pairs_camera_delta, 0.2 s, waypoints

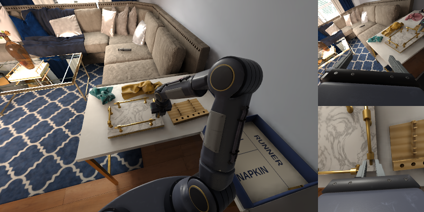R 1 54 762, -10 51 85, 97 -15 21, 24. L -551 85 327, 12 -38 92, 88 47 9, 110. Base. Head -19 47. Camera 669, 0 -68 -74

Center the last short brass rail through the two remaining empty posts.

R: position x=+1 y=-16 z=-22 | L: position x=+0 y=+0 z=+0 rotation rx=+0.1 ry=+0.0 rz=+0.0 | base forward=+0 left=+0 turn_left=+0.0
